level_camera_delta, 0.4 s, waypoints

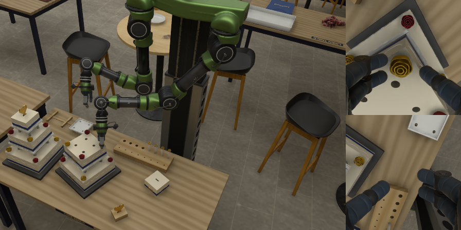R -403 1263 1501, 1 100 1, -1 -1 100, 33, tips 0 -25 145, 12 25 146, -12 25 146. L -285 1316 1240, -7 100 2, 18 3 -98, 38, tips 0 28 145, 12 -27 146, -12 -27 147. Base. Camera 2293, 5 66 75, 100 -7 0

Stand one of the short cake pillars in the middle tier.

R582524442507465493492t500506499i500495499m500496499 L548469454518488489501t500501500i500500500m500500500
